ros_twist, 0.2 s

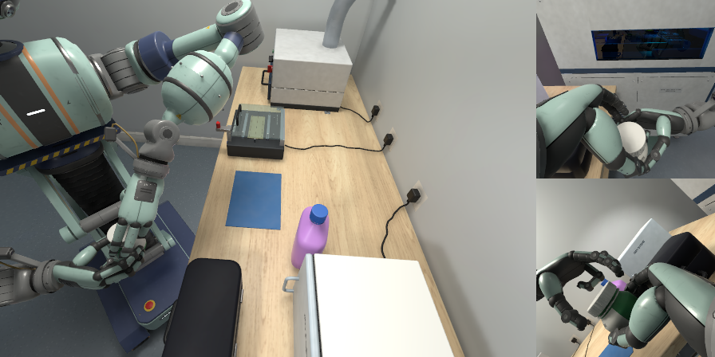R 428 15 184, -17 98 -4, 99 17 2, 53, tips 16 11 124, 22 80 126, 5 79 125, -10 43 56. L 431 19 234, -22 -47 -85, -89 46 -3, 75, tips 15 -2 124, 23 -92 126, 6 -91 126, -10 -40 66. Camera 804 54 697, -47 48 -74, 67 74 5

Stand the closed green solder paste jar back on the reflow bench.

right_twist: {linear: {x: 0.000, y: 0.000, z: 0.000}, angular: {x: 0.00, y: 0.00, z: 0.00}}
right_gripper: {position: 0.038}
right_thumb: {thumb_x: -0.010, thumb_y: -0.002, thumb_z: 0.001}
right_index: {index_x: 0.000, index_y: 0.000, index_z: 0.000}
right_middle: {middle_x: 0.000, middle_y: 0.000, middle_z: 0.000}
right_ring: {ring_x: 0.000, ring_y: 0.000, ring_z: 0.000}
left_twist: {linear: {x: 0.004, y: 0.004, z: -0.002}, angular: {x: -0.51, y: 0.32, z: 0.30}}
left_gripper: {position: 0.074}
left_thumb: {thumb_x: 0.000, thumb_y: 0.000, thumb_z: 0.000}
left_index: {index_x: 0.000, index_y: 0.000, index_z: 0.000}
left_middle: {middle_x: 0.000, middle_y: 0.000, middle_z: 0.000}
left_ring: {ring_x: 0.000, ring_y: 0.000, ring_z: 0.000}
